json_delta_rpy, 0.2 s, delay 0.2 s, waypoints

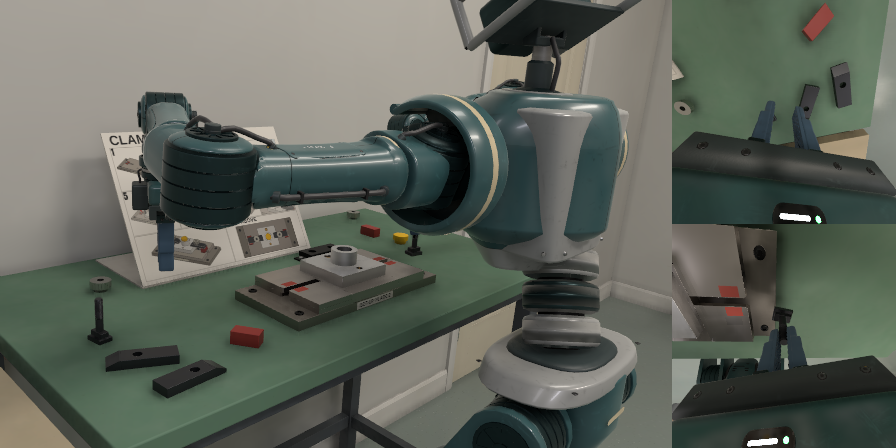R 324 -149 99, -20 -7 -98, 28 -96 1, 11. L 359 420 131, 0 0 -100, -88 48 0, 26. Base. Camera -401 874 431, 66 -71 -26, -72 -69 7

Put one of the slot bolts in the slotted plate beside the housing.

{"right": {"position": {"x": 15.7, "y": 29.5, "z": -15.5}, "rotation": {"roll": 0.3, "pitch": -0.1, "yaw": 10.7}, "grip": 0.00}, "left": {"position": {"x": -0.1, "y": 0.0, "z": 0.3}, "rotation": {"roll": -0.1, "pitch": 0.0, "yaw": 0.0}}, "base": {"forward": -0.3, "left": -0.2, "turn_left": 0.0}}
